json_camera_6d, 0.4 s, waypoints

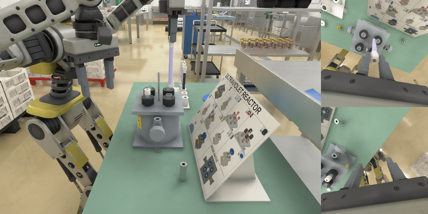R -153 -48 515, -1 89 46, -67 33 -66, 58. L 40 -237 710, -1 89 45, 15 45 -88, 21. Base. Camera 523, 1 -89 -45
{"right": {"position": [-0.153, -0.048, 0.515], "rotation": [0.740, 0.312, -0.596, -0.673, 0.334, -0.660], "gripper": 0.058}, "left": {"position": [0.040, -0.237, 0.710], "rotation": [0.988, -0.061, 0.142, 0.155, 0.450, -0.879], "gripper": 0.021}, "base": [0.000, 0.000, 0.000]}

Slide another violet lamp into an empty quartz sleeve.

{"right": {"position": [-0.153, -0.048, 0.515], "rotation": [0.740, 0.312, -0.596, -0.673, 0.335, -0.660], "gripper": 0.058}, "left": {"position": [0.033, -0.223, 0.694], "rotation": [0.988, -0.063, 0.141, 0.154, 0.446, -0.882], "gripper": 0.000}, "base": [0.000, 0.000, 0.000]}
